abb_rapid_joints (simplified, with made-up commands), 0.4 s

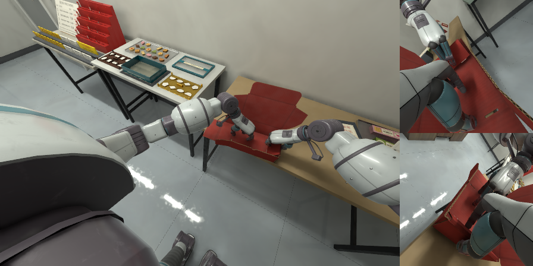R joints 67 41 -72 94 78 -55 -60, 671 -92 51, 29 -9 -95, -15 98 -14, 18, tips 24 32 154, 22 87 154, 9 54 88. L joints 43 31 -40 94 64 -67 -52, 652 85 23, 15 2 -99, -14 99 0, 40, tips 20 -16 153, 21 -98 155, 9 -54 93. Torso joints 534. Base. Camera 127 38 721, 49 30 -82, 52 -85 0
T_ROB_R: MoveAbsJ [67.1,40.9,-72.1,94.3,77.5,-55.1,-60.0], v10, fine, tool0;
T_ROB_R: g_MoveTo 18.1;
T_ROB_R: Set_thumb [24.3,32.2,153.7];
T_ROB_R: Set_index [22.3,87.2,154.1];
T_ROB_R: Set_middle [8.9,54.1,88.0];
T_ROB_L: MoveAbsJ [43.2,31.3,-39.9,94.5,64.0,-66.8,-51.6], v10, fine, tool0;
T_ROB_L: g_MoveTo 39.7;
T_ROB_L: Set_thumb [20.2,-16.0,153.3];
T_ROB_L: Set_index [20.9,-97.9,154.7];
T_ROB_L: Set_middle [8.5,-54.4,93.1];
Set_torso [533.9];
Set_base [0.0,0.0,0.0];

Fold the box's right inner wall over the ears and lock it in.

T_ROB_R: MoveAbsJ [66.9,41.1,-71.5,93.0,78.7,-54.5,-61.8], v30, fine, tool0;
T_ROB_R: g_MoveTo 1.2;
T_ROB_R: Set_thumb [21.9,42.0,151.5];
T_ROB_R: Set_index [23.3,82.2,154.1];
T_ROB_R: Set_middle [8.9,54.2,88.3];
T_ROB_L: MoveAbsJ [43.4,30.8,-40.3,93.1,63.7,-66.6,-52.3], v40, fine, tool0;
T_ROB_L: g_MoveTo 39.2;
T_ROB_L: Set_thumb [23.2,-17.8,153.9];
T_ROB_L: Set_index [21.9,-101.9,154.9];
T_ROB_L: Set_middle [8.5,-54.5,93.3];
Set_torso [532.1];
Set_base [0.1,0.0,0.0];
